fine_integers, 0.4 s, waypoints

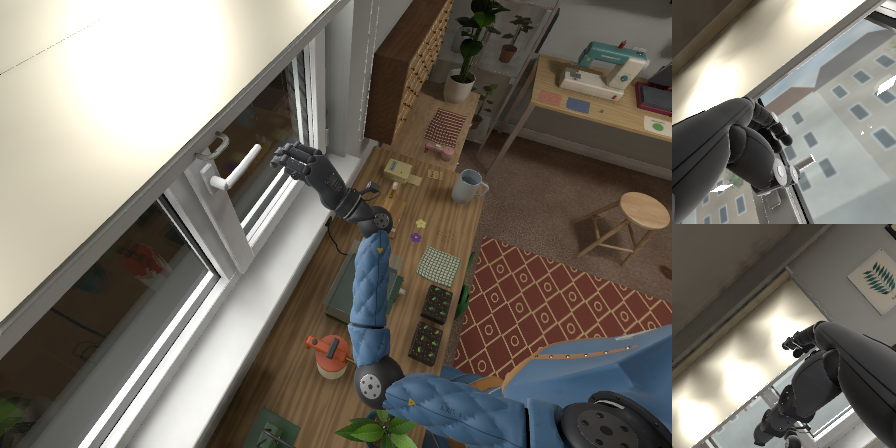R 384 -99 1860, -13 99 0, 94 12 31, 96, tips 17 -13 122, 29 106 124, 6 107 125, -18 107 121. L 651 512 1591, 72 66 -22, -14 -17 -98, 28, tips 17 -24 124, 25 -69 125, 6 -69 125, -15 -69 121. Camera 182 591 2075, 51 -21 -84, -35 -94 2
38421,-9899,186034,-9336,-14766,-13492,9600,1682,-1267,12194,2905,10594,12350,560,10698,12462,-1797,10677,12109,65141,51246,159064,-16899,7132,-6095,2802,1654,-2437,12382,2550,-6871,12469,560,-6907,12493,-1458,-6937,12108

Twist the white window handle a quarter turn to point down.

38360,-9911,186064,-9323,-14775,-13502,9600,1682,-1267,12195,2905,10594,12351,560,10697,12462,-1797,10676,12109,66178,52093,159166,-16485,6845,-5686,2819,1659,-2413,12387,2516,-6889,12472,560,-6921,12498,-1497,-6962,12114
